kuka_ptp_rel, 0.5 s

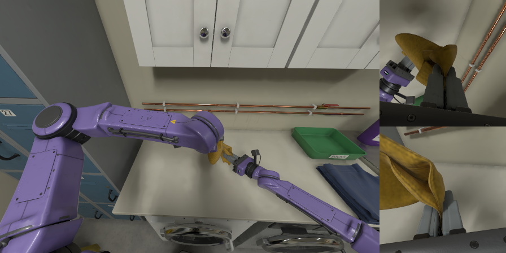R joints 52 58 104 108 -141 0 -149, 576 -89 134, 63 75 -21, 75 -66 -8, 8. L joints 114 30 90 120 -78 -100 43, 479 6 333, 67 -12 -73, 74 21 64, 7. Torso joints 826. Base. Head 11 40. Camera 133 17 674, 75 15 -64, 20 -98 0

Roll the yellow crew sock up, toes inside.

R: PTP_REL {A1 0.09, A2 -0.03, A3 -0.26, A4 -0.11, A5 8.60, A6 0.37, A7 8.66}
R: GRIP(6.4)
L: PTP_REL {A1 -5.82, A2 6.28, A3 2.04, A4 6.69, A5 -8.49, A6 6.10, A7 -11.10}
L: GRIP(5.4)
